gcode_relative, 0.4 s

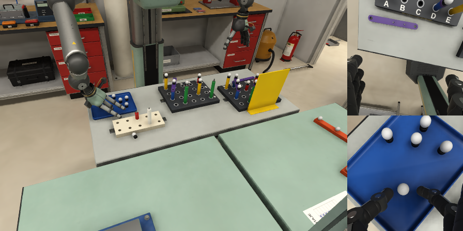R 419 -468 877, -26 36 -90, 80 60 1, 36, tips 0 -28 145, 23 94 136, 0 26 147, -23 98 133. L 414 317 1053, 0 0 -100, 0 -100 0, 126, tips 0 76 145, 23 -74 147, 0 -74 147, -23 -74 147. Base. Camera 1276 -611 1540, -64 40 -65, 50 87 4

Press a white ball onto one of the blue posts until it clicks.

T1 G91 G1 X-0.4 Y0.3 Z12.5 A-0.6 B-0.4 C0.0 S38.3
T1 M100 (index) 0.0 1.3 -1.0
T1 M100 (ring) 0.0 1.9 -2.0
